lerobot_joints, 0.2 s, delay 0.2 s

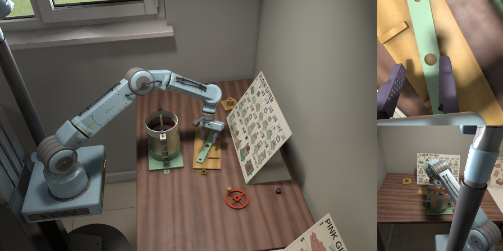R joints -33 63 -25 64 -22 91 -73, 628 171 67, -23 -38 -90, -87 49 2, 44. Torso joints 515. Camera 468 -950 1153, 6 74 -67, 99 -12 -4
{"j1.pos": -33.3, "j2.pos": 62.7, "j3.pos": -24.9, "j4.pos": 64.4, "j5.pos": -21.9, "j6.pos": 90.8, "j7.pos": -72.8, "grip.pos": 61, "t1.pos": 514.5}

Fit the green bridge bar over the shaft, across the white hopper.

{"j1.pos": -33.1, "j2.pos": 63.8, "j3.pos": -24.5, "j4.pos": 64.2, "j5.pos": -21.3, "j6.pos": 89.5, "j7.pos": -72.0, "grip.pos": 61, "t1.pos": 514.5}
